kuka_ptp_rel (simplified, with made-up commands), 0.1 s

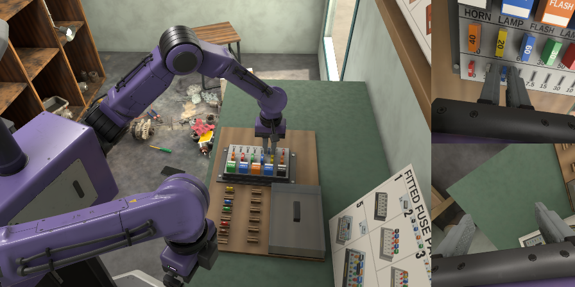R joints 140 6 55 78 115 98 -158, 489 2 293, 0 0 -100, 0 100 0, 94. L joints 141 24 -38 93 24 -49 70, 410 573 64, 0 0 -100, -95 -32 0, 15. Torso joints 749. Base. Camera 701 -223 905, -39 61 -69, 88 47 -7

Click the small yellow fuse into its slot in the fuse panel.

L: PTP_REL {A1 0.81, A2 -0.40, A3 -0.33, A4 0.33, A5 -0.15, A6 -0.38, A7 -0.23}
